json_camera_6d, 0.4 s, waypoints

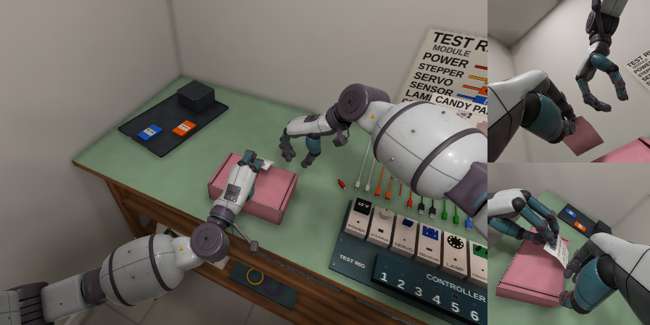R 153 -11 830, -1 69 72, -80 -44 41, 26, tips 21 35 153, 30 81 154, 6 81 154. L 36 7 820, 36 -41 84, -13 87 48, 0, tips 21 -49 152, 29 -65 154, 6 -66 154. Base. Camera 1558, 1 -69 -72
{"right": {"position": [0.153, -0.011, 0.830], "rotation": [-0.599, 0.571, -0.561, -0.801, -0.439, 0.407], "gripper": 0.026, "thumb": [0.021, 0.035, 0.153], "index": [0.030, 0.081, 0.154], "middle": [0.006, 0.081, 0.154]}, "left": {"position": [0.036, 0.007, 0.820], "rotation": [0.924, 0.285, -0.257, -0.134, 0.867, 0.480], "gripper": 0.000, "thumb": [0.021, -0.049, 0.152], "index": [0.029, -0.065, 0.154], "middle": [0.006, -0.066, 0.154]}, "base": [0.000, 0.000, 0.000]}

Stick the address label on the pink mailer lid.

{"right": {"position": [0.153, -0.011, 0.830], "rotation": [-0.599, 0.571, -0.561, -0.801, -0.439, 0.407], "gripper": 0.027, "thumb": [0.022, 0.034, 0.153], "index": [0.030, 0.081, 0.154], "middle": [0.006, 0.082, 0.154]}, "left": {"position": [0.037, 0.017, 0.821], "rotation": [0.920, 0.291, -0.262, -0.136, 0.866, 0.481], "gripper": 0.000, "thumb": [0.022, -0.059, 0.149], "index": [0.029, -0.057, 0.151], "middle": [0.007, -0.063, 0.153]}, "base": [0.000, 0.000, 0.000]}
